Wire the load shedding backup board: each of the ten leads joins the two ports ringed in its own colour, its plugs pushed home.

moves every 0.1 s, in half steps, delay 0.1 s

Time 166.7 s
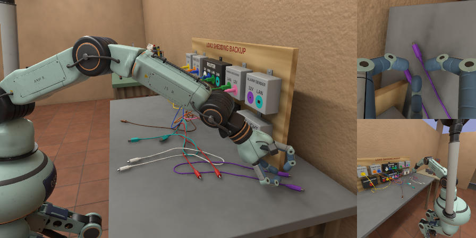C521 R566598390568572490428569510027t500478633i518511632m482511633e445518420

hold
hold
R510508500500502500500
R524518498500504500500
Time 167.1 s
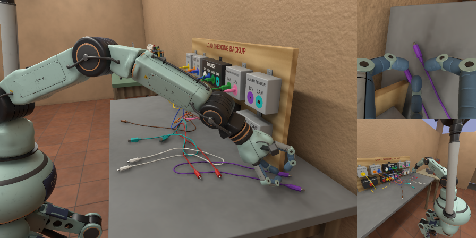C521 R566598390569572490429569510027t500478633i518511632m482511633e445519419

R531526498500504500500
R528530499
R518526499
R511520498
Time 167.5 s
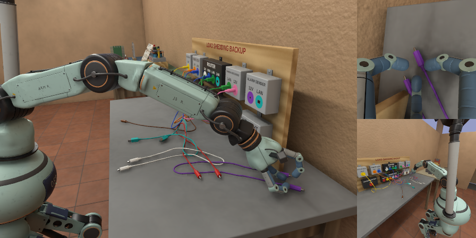C521 R572604390568572489429569512027t500478633i518511632m482511633e449529419

R506510499
hold
hold
R500504500t500506500i496498500m505498500
R500506500
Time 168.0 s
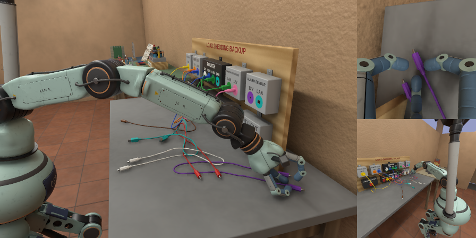C521 R573605390568572489429569511025t500479633i518510632m482510633e450533418

R500508500i496498500m505498500
Rt500504500i496498500m505498500
Rt500504500i496498500m505498500
R501506498t500504500i496498501m505498500
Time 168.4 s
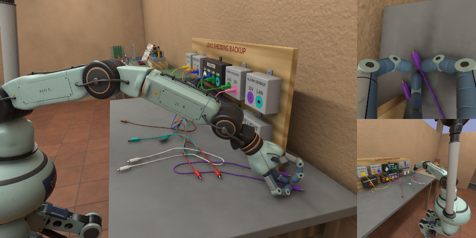C521 R573606390568572489429569511014t500485633i514507632m488507633e450533418

Rt500504500i496499501m505498500
Rt500504500i500501500m500501500
Rt500505500
Rt500505500
